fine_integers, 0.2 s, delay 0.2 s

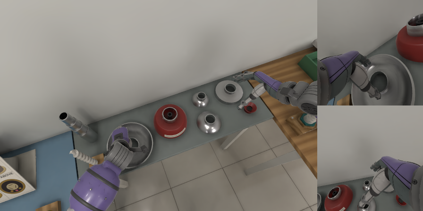R 669 -149 269, 14 63 -76, 98 -22 0, 96, tips 15 -12 123, 21 106 124, 4 106 125, -13 107 122. L 626 293 70, 1 0 -100, -98 -20 -1, 91, tips 15 6 124, 23 -100 126, 6 -100 126, -10 -40 66. Base. Camera 377 139 825, 47 -1 -88, -16 -98 -8
66930,-14868,26860,-20323,-16218,-7446,9600,1496,-1204,12306,2111,10565,12424,396,10633,12532,-1253,10668,12163,62626,29285,7014,-24236,19882,-25,9076,1504,590,12444,2344,-9987,12565,585,-9985,12551,-1003,-4024,6589,0,0,0

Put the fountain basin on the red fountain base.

66938,-14865,26809,-20331,-16213,-7437,9600,1492,-1200,12307,2113,10562,12425,393,10631,12533,-1256,10666,12164,62071,29134,3990,-24251,19917,12,7197,1503,-315,12542,2344,-9521,12624,594,-9396,12554,-1004,-4025,6492,25,-24,0
